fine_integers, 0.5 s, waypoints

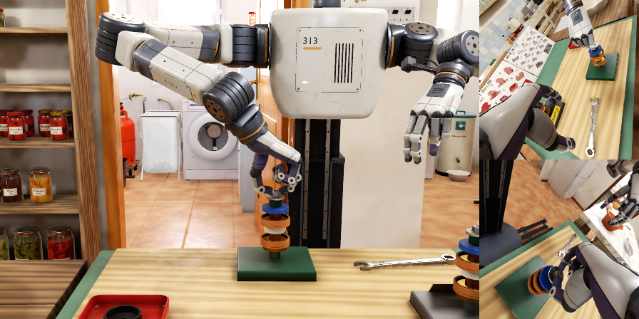R 442 -132 161, 0 -1 -100, -39 92 -1, 4, tips 19 34 106, 18 61 109, 7 44 64, -9 41 57, -21 40 52. L 403 156 244, 0 0 -100, -76 66 0, 77, tips 15 -1 124, 24 -93 126, 6 -93 126, -10 -41 66, -21 -39 59. Base. Camera 1378 -158 423, -98 -5 -20, -5 100 0
44224,-13212,16062,6268,-30784,138,371,1917,3366,10601,1843,6098,10861,670,4375,6396,-950,4109,5732,-2100,3991,5200,40299,15588,24402,13041,-28571,72,7710,1482,-99,12444,2384,-9300,12580,590,-9317,12572,-983,-4069,6642,-2141,-3925,5942,0,0,0

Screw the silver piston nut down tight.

44423,-13342,15953,-5052,-31000,39,0,2056,5447,9338,2318,3821,9191,668,4424,6313,-1010,4259,5592,-2099,4087,5124,40387,15641,24349,13043,-28568,65,7718,1475,-116,12444,2378,-9363,12578,586,-9335,12573,-984,-4068,6653,-2101,-3856,5865,-1,7,1
